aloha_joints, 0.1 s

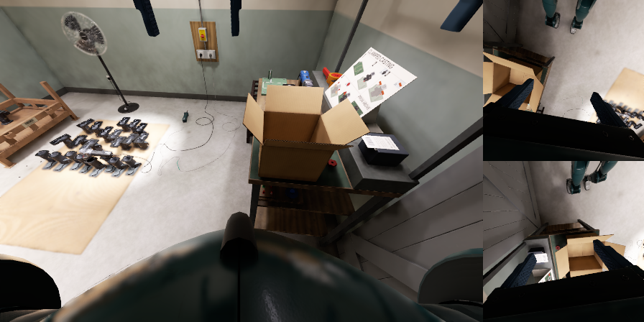R joints -9 136 38 90 -42 108 -153, 358 -321 560, 0 0 -100, 0 100 0, 110. L joints 149 14 -119 75 -33 98 -130, 411 66 547, 0 0 -100, 0 100 0, 110. Torso joints 503. Base. Head -1 48. Camera 108 -1 589, 67 -1 -75, -1 -100 0
[2.606, 0.239, -2.082, 1.316, -0.582, 1.711, -2.265, 1.00, -0.156, 2.367, 0.659, 1.567, -0.738, 1.878, -2.668, 1.00, 0.503, 0.000, 0.000, 0.000, -0.010, 0.841]

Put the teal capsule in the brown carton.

[2.606, 0.239, -2.082, 1.315, -0.582, 1.712, -2.265, 1.00, -0.157, 2.368, 0.659, 1.565, -0.738, 1.878, -2.668, 1.00, 0.503, 0.007, 0.014, -0.031, -0.011, 0.841]
